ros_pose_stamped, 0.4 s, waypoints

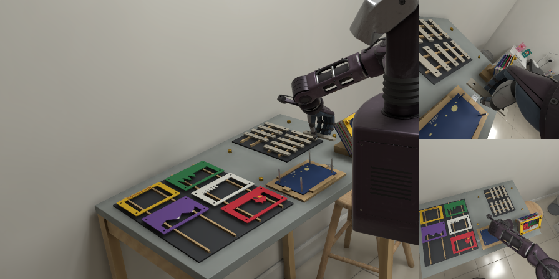R 414 -538 130, 5 0 -100, -17 -99 0, 12, tips 12 27 104, 17 51 105, 3 51 105, -10 50 102, -24 47 92. Base. Camera -138 864 834, 51 -75 -42, -85 -51 -11
pose: {position: {x: 0.4140, y: -0.5382, z: 0.1300}, orientation: {x: -0.996, y: 0.086, z: -0.024, w: 0.000}}
gripper: {position: 0.0117}
thumb: {thumb_x: 0.0121, thumb_y: 0.0269, thumb_z: 0.1044}
index: {index_x: 0.0171, index_y: 0.0515, index_z: 0.1053}
middle: {middle_x: 0.0030, middle_y: 0.0509, middle_z: 0.1052}
ring: {ring_x: -0.0104, ring_y: 0.0499, ring_z: 0.1023}
little: {little_x: -0.0236, little_y: 0.0469, little_z: 0.0918}
base: {forward: 0.0000, left: 0.0000, turn_left: 0.000}

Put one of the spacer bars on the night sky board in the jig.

pose: {position: {x: 0.4157, y: -0.5429, z: 0.0805}, orientation: {x: -0.996, y: 0.086, z: -0.024, w: -0.001}}
gripper: {position: 0.0000}
thumb: {thumb_x: 0.0119, thumb_y: 0.0370, thumb_z: 0.1014}
index: {index_x: 0.0173, index_y: 0.0454, index_z: 0.1034}
middle: {middle_x: 0.0034, middle_y: 0.0478, middle_z: 0.1040}
ring: {ring_x: -0.0102, ring_y: 0.0482, ring_z: 0.1016}
little: {little_x: -0.0235, little_y: 0.0468, little_z: 0.0918}
base: {forward: -0.0003, left: 0.0015, turn_left: 0.000}
